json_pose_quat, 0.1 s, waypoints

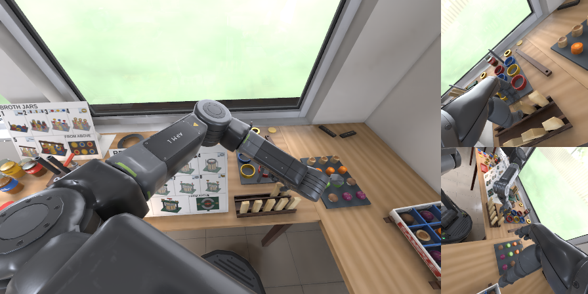R 448 -400 384, 0 0 -100, 17 99 0, 96, tips 15 -12 123, 21 106 124, 4 106 125, -13 107 122, -28 104 102. L 442 -36 123, -1 0 -100, -85 -53 0, 24, tips 15 -27 124, 24 -66 126, 7 -66 125, -10 -40 66, -22 -39 59. Base. Head 27 48. Camera 63 33 685, 59 31 -75, 46 -89 0
{"right": {"position": [0.448, -0.400, 0.384], "rotation": [0.000, 0.085, 0.996, 0.000], "gripper": 0.096, "thumb": [0.015, -0.012, 0.123], "index": [0.021, 0.106, 0.124], "middle": [0.004, 0.106, 0.125], "ring": [-0.013, 0.107, 0.122], "little": [-0.028, 0.104, 0.102]}, "left": {"position": [0.442, -0.036, 0.123], "rotation": [0.000, -0.874, 0.486, 0.004], "gripper": 0.024, "thumb": [0.015, -0.027, 0.124], "index": [0.024, -0.066, 0.126], "middle": [0.007, -0.066, 0.125], "ring": [-0.010, -0.040, 0.066], "little": [-0.022, -0.039, 0.059]}, "base": [0.000, 0.000, 0.000], "head": [0.474, 0.839]}

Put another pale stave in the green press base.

{"right": {"position": [0.448, -0.401, 0.384], "rotation": [-0.002, 0.085, 0.996, 0.001]}, "left": {"position": [0.441, -0.035, 0.109], "rotation": [0.005, -0.874, 0.485, 0.001], "gripper": 0.014, "thumb": [0.015, -0.032, 0.124], "index": [0.024, -0.060, 0.125], "middle": [0.007, -0.062, 0.125], "little": [-0.021, -0.039, 0.059]}, "head": [0.465, 0.834]}
